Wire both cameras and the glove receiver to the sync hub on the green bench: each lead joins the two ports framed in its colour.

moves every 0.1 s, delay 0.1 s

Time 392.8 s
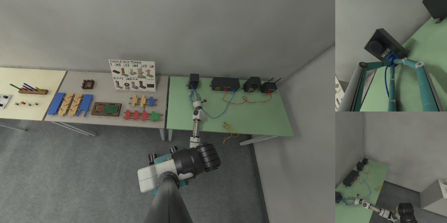C567 R564767423486510599521598493009t500492699i513508700m495508699e548753263

hold
hold
R502497501501501500500
hold
hold
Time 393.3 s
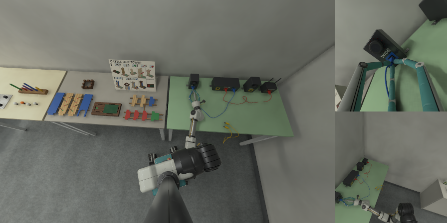C567 R565768423491510599521597492009t500492699i513508700m495508698e542752264

hold
Rt500514496m512486493
Rt500516495m512481492
Rt500517494m510478492
R501498501t500518493m510478492
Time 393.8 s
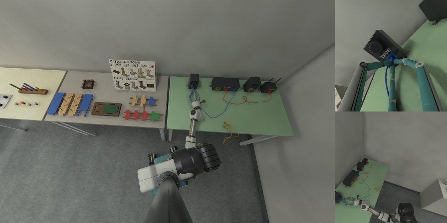C567 R565767423491510599521598492008t500494699i513508700m496508698e542753263

Rt500520492
hold
hold
hold
hold
R500498503t500511496m512483492
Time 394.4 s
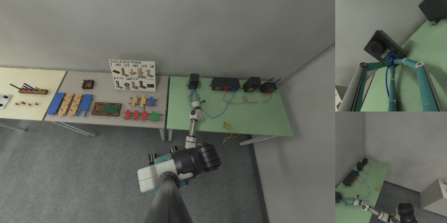C567 R565767423491509599521598492007t500495698i513508700m496508698e542753264

R501498505t500516494m514477490
R501498507t500521492m512474489
R501498509t500522491
R501497510t500523490
R501498512t500524489
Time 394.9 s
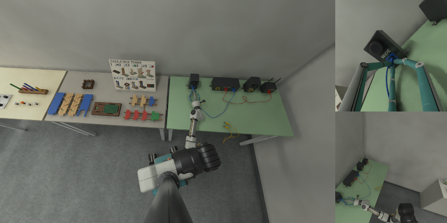C567 R565767424491509599521598493007t500496698i513508700m496508697e542753265

R502498512
R501498512
R501498511
hold
hold
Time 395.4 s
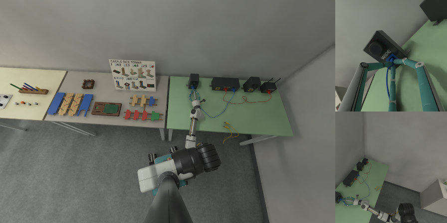C567 R565767426491509599521598493007t500497697i514508700m496510696e543752267

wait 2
R501499507
R501499503
R500500500
R500500497
R500500496
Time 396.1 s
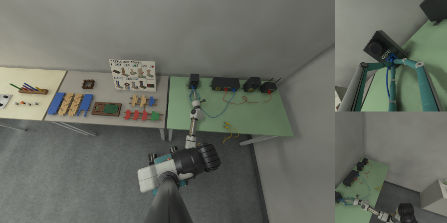C567 R565767425491509599521598493007t500497697i514508700m496509697e543752266

R500500495
hold
hold
hold
R500499496t500509498m511477492
Rt500513497m510480494
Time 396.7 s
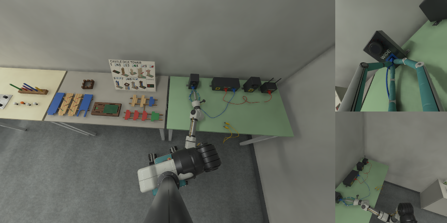C567 R565767423492509599521598493007t500496698i514508700m496509697e542752264

Rt500518495m509482494
Rt500522491m509485494
Rt500524489m508485495
Rm508485495
hold
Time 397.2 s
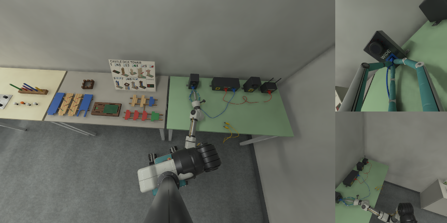C567 R565767423492509599521598493007t500497699i514508700m495510699e541752264

hold
R499499498t500486501i499499500m493497500
R499498498t500479501i502501500m488499500
Rt500478501m486499500
Rt500492500m489501500
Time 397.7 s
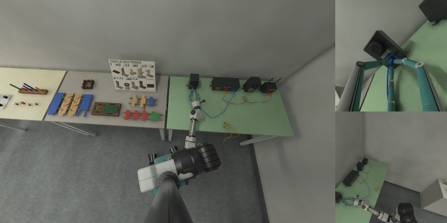C567 R565767423492509599521598492021t500481699i514508700m487508699e541752264

R499498498t500503500m493500500
R499498496t500506500
R499497494m498501500
R499497492m500501501
R500496490500500497500
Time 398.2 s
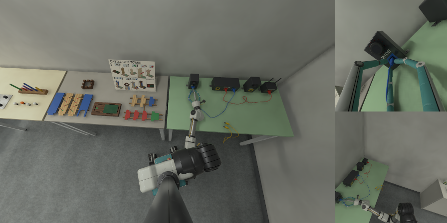C567 R565766422492509599521598493026t500482699i515509700m480508699e541752263

R500496488500499493500m501501501
R500493485499498486500m501501500
R500491483499498481500m501501500
R500490482498497477500m501500500
R500490482498497476500
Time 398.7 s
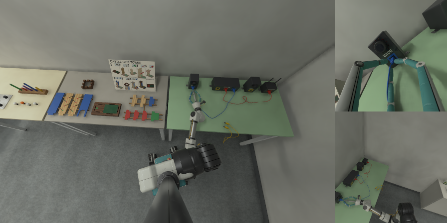C567 R565765417492512599536593492024t500482699i515509700m483510700e541753259

R501490484498497475500m501500500
R500491485498496475500
R500491486498496475500m501500500
R501491487498496475500
R501491487498495475500e516500488
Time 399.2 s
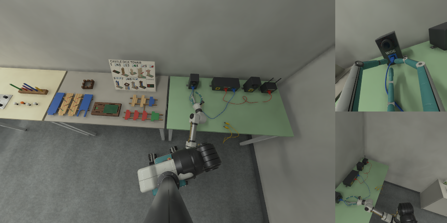C567 R565762411492518598566575492024t500482699i515509700m484509700e542752253

R500490488498495475500e518499488
R500491488498495475500e520499489
R500492489498495475500e519499490
R500492489498494476500e519499490
R500492489498494476500e521498491
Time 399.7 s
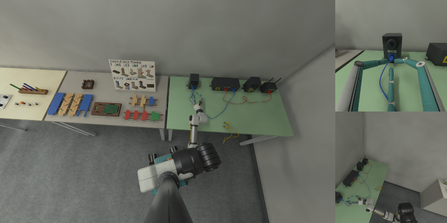C567 R566760407492523597588547495024t500482699i515509700m484509700e547752249

R500491489498493476500e522498491
R500493489498493476500e523497491
R500493491499494479500e521497493
R500495493499495484500
R500496495499497489500
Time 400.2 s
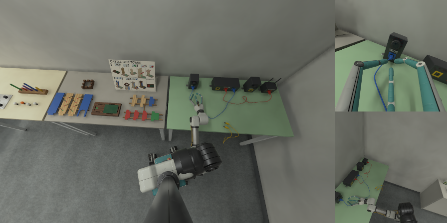C567 R566757403492528596599516503024t500482699i515509700m484509700e555751245

R499496496500498493500
hold
hold
hold
hold
B499499501
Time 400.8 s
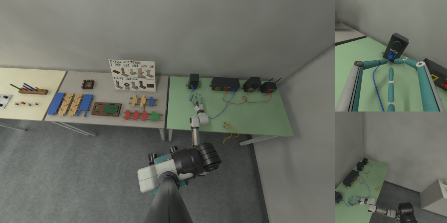C567 R566757402492529595600508505024t500482699i515509700m484509700e558751244

B495497503
B490494505
B484491508
B479488511
R501499499 B474484514
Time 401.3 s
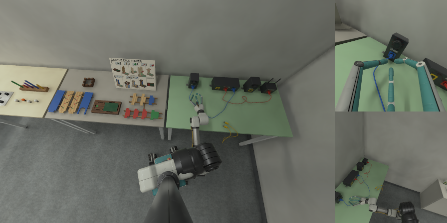C567 R567757402492529595600508505024t500482699i515509700m484509700e558751244

B469481516
B464479519
B460477521
B456474524
B452471526
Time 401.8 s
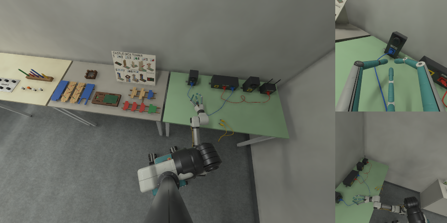C567 R567757402492529595600508505024t500482699i515509700m484509700e558751245

B449469528
B445467529
B442465531
B440463532
B439462533
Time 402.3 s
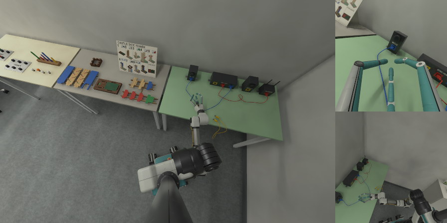C567 R567757402492529595600508505024t500482699i515509700m484509700e557751246

B437461534
B435461535
B434460535
B434460535
B435460535
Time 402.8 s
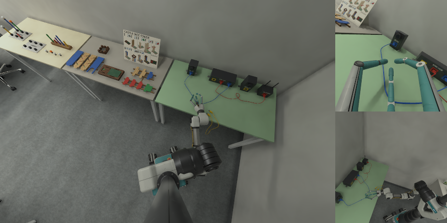C567 R567757402492529595600508505024t500482699i515509700m484509700e556751246

B435460535
B436460535
B438461534
B440463533
B442465531
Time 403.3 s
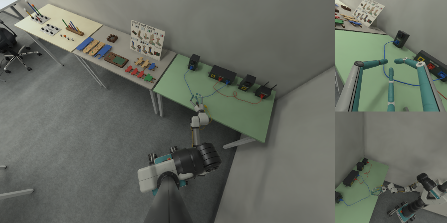C567 R567757402492529595599508505024t500482699i515509700m484509700e556751246

B444467530
B447469528
B451471526
B455473524
B459475522
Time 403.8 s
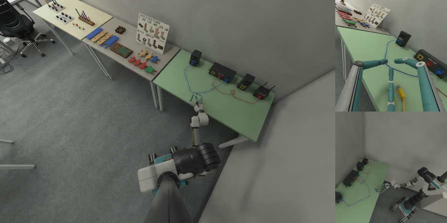C567 R566757402492529595599508505024t500482699i515509700m484509700e556751246

B463478520
B468481517
B473484515
B478487512
B483490509
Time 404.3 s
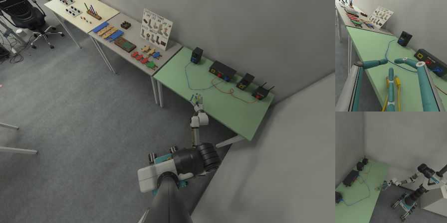C567 R565757402492529595599509505024t500482699i515509700m484509700e556751245

B488493506
B494496503
hold
hold
hold
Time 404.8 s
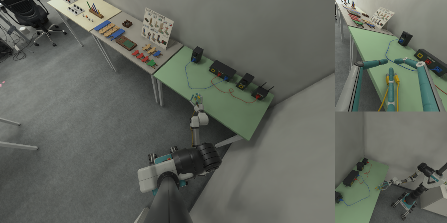C567 R565757402492529595599508505024t500482699i515509700m484509700e557751243

hold
hold
R502495497498499496500
R504491495496498492500
R509487490494497487500
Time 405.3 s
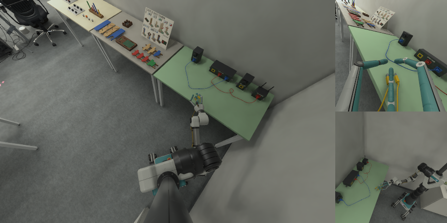C567 R566756402492530595600507506024t500482699i515509700m484509700e558751244

R513487485492495484500
R518488481491494482500
R520491479491493482500
R521495479491493482500
R521499480490493482500
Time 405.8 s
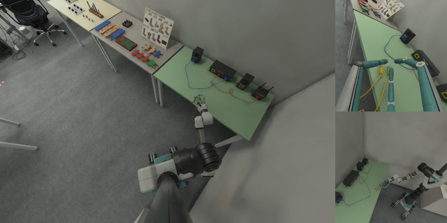C567 R573753395494542591598485513024t500482699i515509700m484509700e571748242

R521505483490492482500
R519510487490492483500
R515515492491492485500
R511518497492493487500
R506517500494495491500e522490505
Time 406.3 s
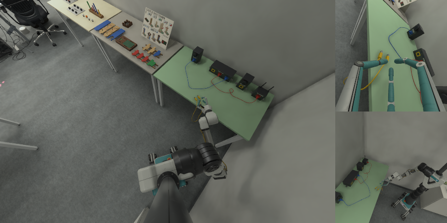C567 R581757390496555584590465527024t500482699i515509700m484509700e588741241

R502514501496496494500
R500509501498498496500
hold
R499501500
hold
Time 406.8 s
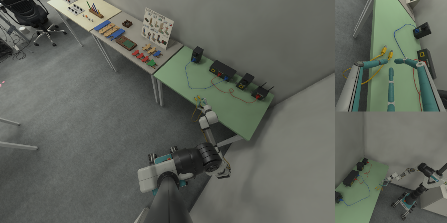C567 R582763390497559581586460532024t500482699i515509700m484509700e594739242

hold
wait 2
R500502508501498500500i499499500m501499500
R500506518503496500500t500510497i487492495m514492495
R501513528506493501500t500502500i498499500m503498500
R501519532509491501500t500506498i492496497m508496497
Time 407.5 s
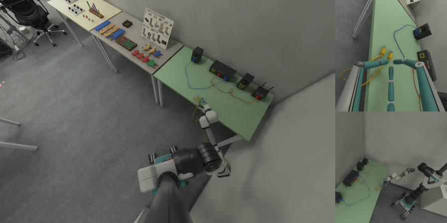C567 R582764393495557582585459534008t500488698i508505697m492505697e594739244

R501520527509491501500t500517494i479488491m520488491
R502519519508492501500t500501500i498499500m502499500
R501515511506494501500t500494503i508505503m493505503
R501513505505496501500m493505503
R500510502i505503502
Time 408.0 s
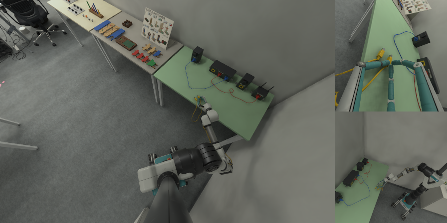C567 R582772403485548586581457539009t500488699i509505698m491505698e598737249

R499508500
R499506499
R499504499
R499503499
Rt500499501
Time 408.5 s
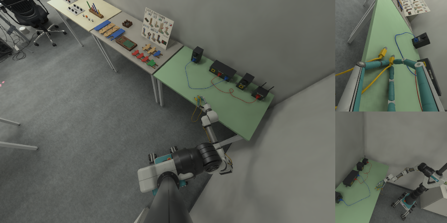C567 R582774404483546587581456539013t500487699i512507700m490508699e598737249

Rt500498501m497499501
hold
Rt500497501m496498501
hold
Rt500496501
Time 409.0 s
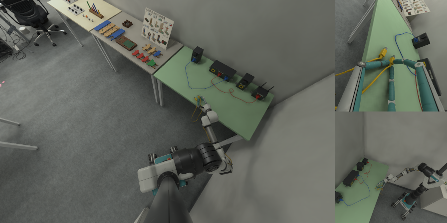C567 R582774404483546587581456539013t500488699i512507700m490508699e598737249

Rm495497501
Rt500503501i495498500m502496501
R500503499t500504500m503496500
Rt500505500i495497500m504496500
Rt500503499i496497498m503496498
Rt500506498i491494496m508493496
Rt500509496i486492494m512490494
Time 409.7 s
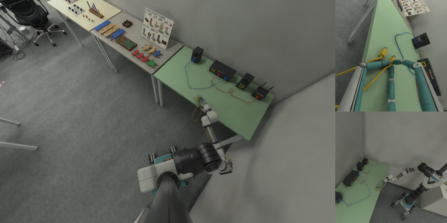C567 R582774404483546587581456539008t500490700i510506700m492507700e598737249

hold
R500502499t500506498i490494496m508493496
Rt500507498i489494496m509492496
Rt500508497i488493495m510491495
Rt500509497i486492495m511490495
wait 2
Rt500508498i503502499m507494497
hold
Rm506494497
Rt500506498i503501500m506492497
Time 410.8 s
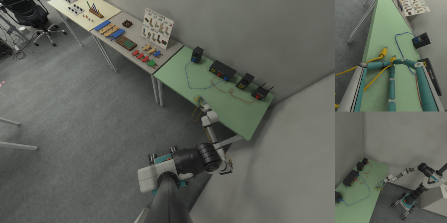C567 R582775403483546587581456539008t500493699i512507699m494508699e598737249

Rt500505498i504501501m506491497
Ri502500501
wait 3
R500497499i498500500
R500491499
R500480499
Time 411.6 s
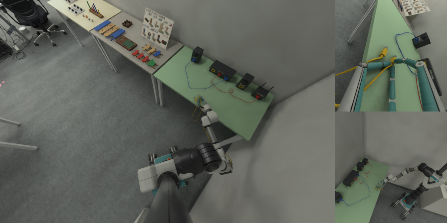C567 R582775403483546587581456539010t500494698i515508700m494509699e598737249

R499470499
R499470499
R499476499e514490502
R499484499e512492502
R499489500e509493502
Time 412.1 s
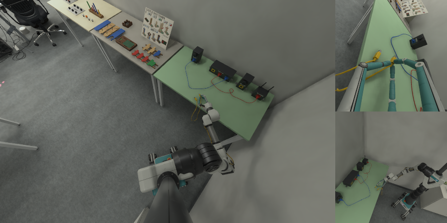C567 R582766403484547587581456539009t500493698i513508700m494508699e600735249

Re505497502
hold
R499498499
hold
hold
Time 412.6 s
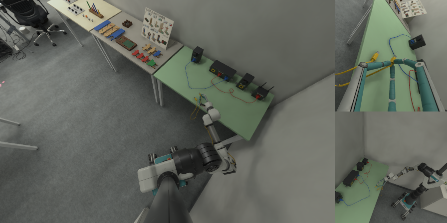C567 R582764403484547587581456539009t500493698i513508700m494508699e602734249

hold
hold
hold
hold
hold
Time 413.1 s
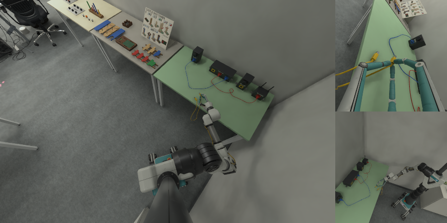C567 R582764403484547587581456539009t500493698i513508700m494508699e602734249

hold
hold
hold
hold
Re494504501
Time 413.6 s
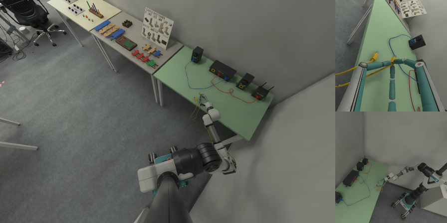C567 R582764403484547587581456539009t500493698i513508700m494508699e602734249

Re480513501
Re465522501
R499498499e456526503
Re450527506
Re447525510
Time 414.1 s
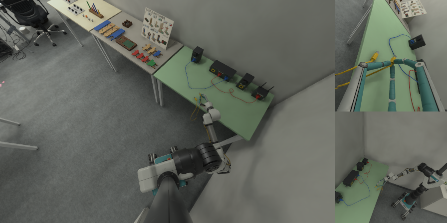C567 R582764403484547587581456539009t500493698i513508700m494508699e593740249

Re444524514
R498498499e442521517
Re451516517
hold
R499499499
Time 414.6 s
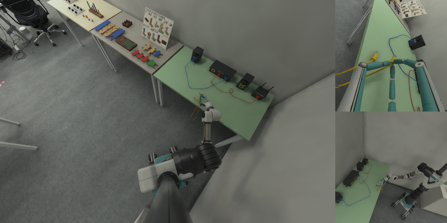C567 R582764403483547587581456539009t500493698i513508700m494508699e570750253

hold
hold
hold
hold
hold
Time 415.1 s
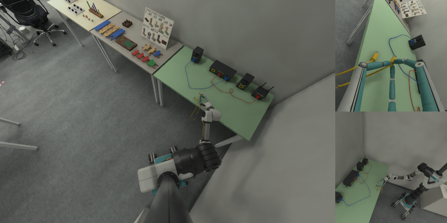C567 R582764403484547587581456539009t500493698i513508700m494508699e567750255

hold
B503498499
B511490497
B521480495
B526475494
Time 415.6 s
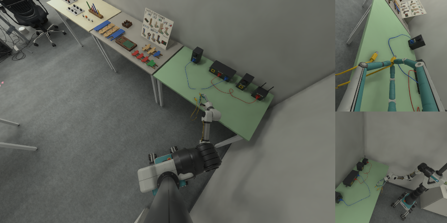C567 R583763404484547587581456539009t500493698i513508700m494508699e568750256

B523478495
R502500499500499500500 B512488497
hold
R493493495
hold
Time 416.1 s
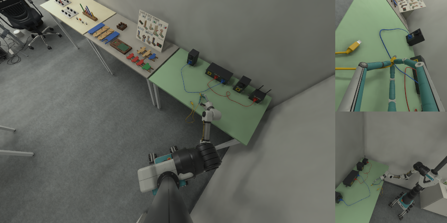C567 R580765402483547587581457539009t500493698i513508700m494508699e564750253

hold
hold
hold
hold
hold
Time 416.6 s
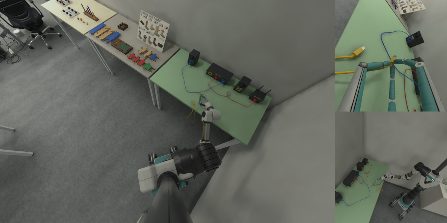C567 R582764403483547587581456539009t500493698i513508700m494508699e568750255

hold
hold
hold
hold
R501492499500503504500
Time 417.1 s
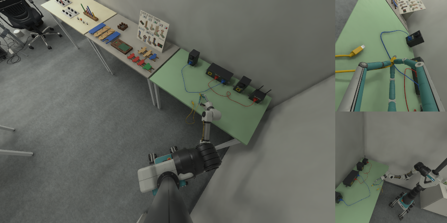C567 R582764403483547587581456539009t500493698i513508700m494508699e568750255

R504485498501506508500
R510478498501509514500
R517477497501512517500
R524478497501513520500
R529481497502514521500
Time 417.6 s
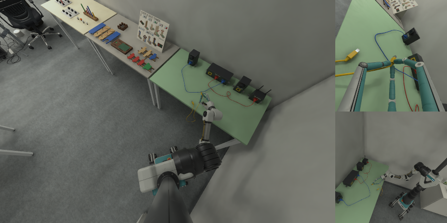C567 R585759403485544588589466532009t500493698i513508700m494508699e564751256

R534485497502514521500
R537488497503514522500
R540491497503513522500
R541493497503513522500
R542495497503513521500
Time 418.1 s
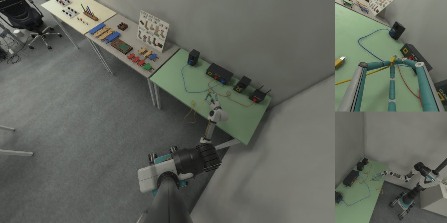C567 R599753403490538592599495513009t500493698i513508700m494508699e561752260

R543496497503513521500
R544498498503512522500
R545499498504512522500
R546501498504511522500
R546503499505511522500
